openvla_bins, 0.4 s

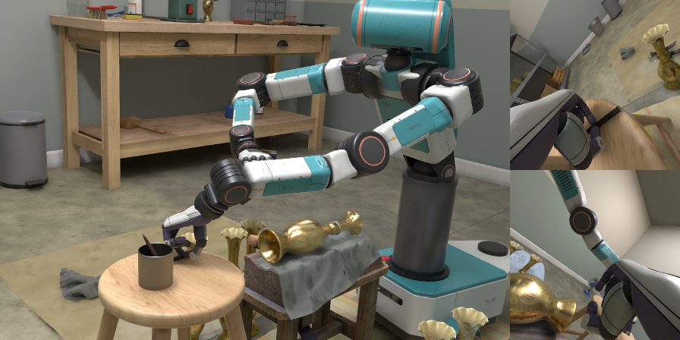R 24 54 1459, 8 92 -38, 29 -39 -88, 7, tips 18 29 104, 18 66 105, 6 36 87, -9 31 78, -19 32 71. L -158 194 1246, -13 98 14, 87 18 -47, 0, tips 18 -38 103, 19 -56 103, 6 -33 76, -8 -29 70, -17 -30 61. Camera 984, 5 -96 -27

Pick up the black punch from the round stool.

128 128 128 128 128 128 21 128 128 128 128 128 128 128 128 128 128 128 128 128 128 128 128 120 126 128 128 128 0 128 127 128 128 130 127 128 128 126 128 128 126 128 127 126
